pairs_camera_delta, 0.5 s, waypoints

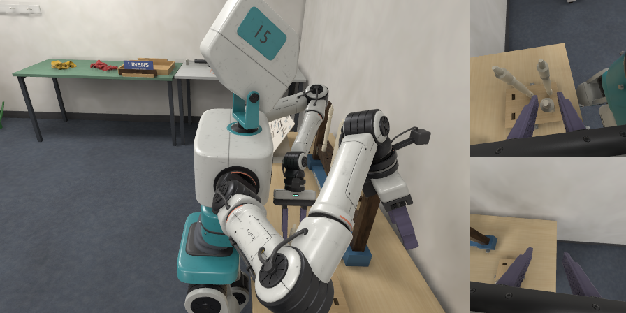R 354 154 646, 47 79 39, -9 48 -87, 65. L 188 274 987, -3 100 -1, -100 -3 0, 41. Base. Camera 958, 3 -87 -49

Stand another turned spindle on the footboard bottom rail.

R: position x=+1 y=-1 z=+1 rotation rx=+0.1 ry=-0.1 rz=+0.3 | L: position x=+0 y=-4 z=-2 rotation rx=-0.2 ry=-0.2 rz=+0.4 grip=-40 | base forward=+0 left=+0 turn_left=+0.0
